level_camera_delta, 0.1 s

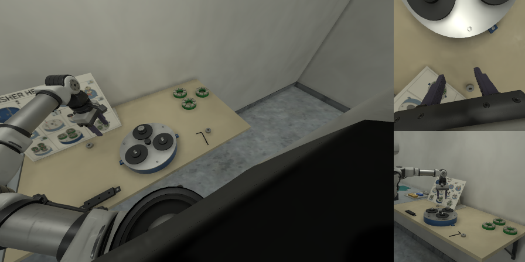R -442 474 386, 0 100 0, 5 0 -100, 60. Base. Camera 602, 0 79 61, 100 0 0

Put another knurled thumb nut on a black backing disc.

R469510494500461500500 B500500500
